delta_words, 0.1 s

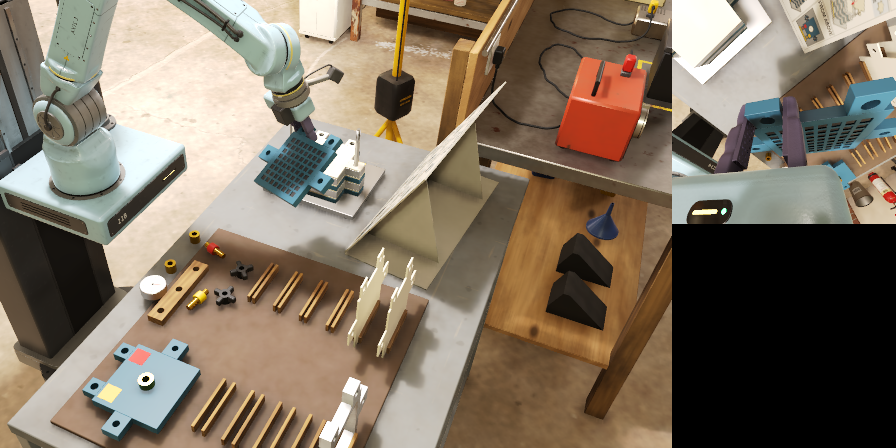R -22 700 1041, 35 93 6, 63 -19 -75, 28. Base. Camera 962, 3 66 75, 100 -4 0

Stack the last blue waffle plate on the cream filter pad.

R right 4 down 8 away 58 tipnear 5 ccw 6 tipleft 8 close 28 B500500500
